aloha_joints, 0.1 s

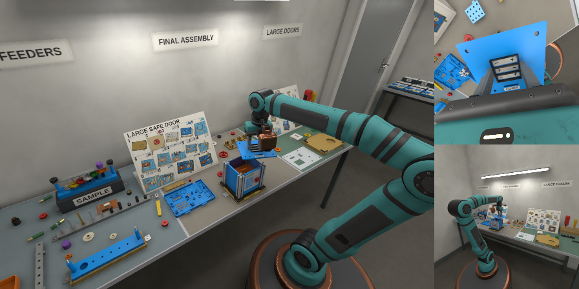R joints 7 -22 116 0 86 -148, 429 -47 213, 0 -1 -100, -62 -78 1, 55. Base. Camera 13 672 771, 56 -61 -56, -73 -68 1
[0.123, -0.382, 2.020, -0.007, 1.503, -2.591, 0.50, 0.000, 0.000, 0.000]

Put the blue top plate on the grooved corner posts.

[0.042, -0.380, 2.022, 0.002, 1.500, -2.711, 0.41, 0.000, 0.000, 0.000]
